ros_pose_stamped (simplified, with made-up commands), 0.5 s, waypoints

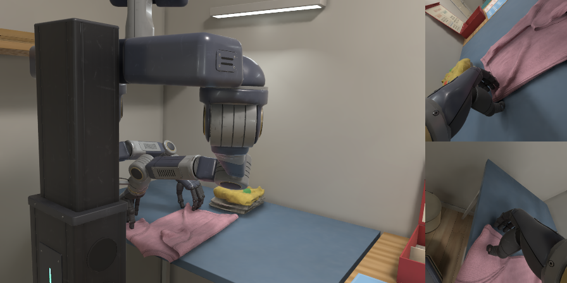R 263 328 15, 2 -4 -100, 32 95 -3, 48, tips 15 15 125, 21 77 125, 4 78 125, -13 78 122, -28 81 109. L 524 289 16, 4 -5 -100, -12 99 -6, 40, tips 15 -19 124, 21 -74 125, 4 -74 125, -12 -75 122, -28 -76 110. Base. Camera -482 -603 484, 78 61 -16, 62 -78 4
right_pose: {position: {x: 0.2634, y: 0.3282, z: 0.0153}, orientation: {x: 0.160, y: 0.987, z: -0.016, w: 0.014}}
right_gripper: {position: 0.0475}
right_thumb: {thumb_x: 0.0147, thumb_y: 0.0151, thumb_z: 0.1246}
right_index: {index_x: 0.0207, index_y: 0.0771, index_z: 0.1250}
right_middle: {middle_x: 0.0039, middle_y: 0.0782, middle_z: 0.1253}
right_ring: {ring_x: -0.0129, ring_y: 0.0785, ring_z: 0.1218}
right_little: {little_x: -0.0275, little_y: 0.0806, little_z: 0.1094}
left_pose: {position: {x: 0.5243, y: 0.2892, z: 0.0163}, orientation: {x: -0.059, y: 0.998, z: -0.027, w: 0.020}}
left_gripper: {position: 0.0403}
left_thumb: {thumb_x: 0.0148, thumb_y: -0.0191, thumb_z: 0.1242}
left_index: {index_x: 0.0211, index_y: -0.0743, index_z: 0.1254}
left_middle: {middle_x: 0.0039, middle_y: -0.0745, middle_z: 0.1255}
left_ring: {ring_x: -0.0124, ring_y: -0.0751, ring_z: 0.1218}
left_little: {little_x: -0.0280, little_y: -0.0764, little_z: 0.1096}
base: {forward: 0.0000, left: 0.0000, turn_left: 0.000}

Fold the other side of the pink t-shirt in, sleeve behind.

right_pose: {position: {x: 0.2625, y: 0.3232, z: 0.0116}, orientation: {x: 0.160, y: 0.987, z: -0.021, w: 0.015}}
right_gripper: {position: 0.0178}
right_thumb: {thumb_x: 0.0166, thumb_y: 0.0391, thumb_z: 0.1197}
right_index: {index_x: 0.0206, index_y: 0.0658, index_z: 0.1236}
right_middle: {middle_x: 0.0039, middle_y: 0.0712, middle_z: 0.1238}
right_ring: {ring_x: -0.0129, ring_y: 0.0725, ring_z: 0.1218}
right_little: {little_x: -0.0275, little_y: 0.0746, little_z: 0.1094}
left_pose: {position: {x: 0.5244, y: 0.2866, z: 0.0120}, orientation: {x: -0.060, y: 0.998, z: -0.031, w: 0.019}}
left_gripper: {position: 0.0124}
left_thumb: {thumb_x: 0.0165, thumb_y: -0.0413, thumb_z: 0.1192}
left_index: {index_x: 0.0210, index_y: -0.0627, index_z: 0.1233}
left_middle: {middle_x: 0.0040, middle_y: -0.0677, middle_z: 0.1239}
left_ring: {ring_x: -0.0124, ring_y: -0.0680, ring_z: 0.1218}
left_little: {little_x: -0.0270, little_y: -0.0704, little_z: 0.1096}
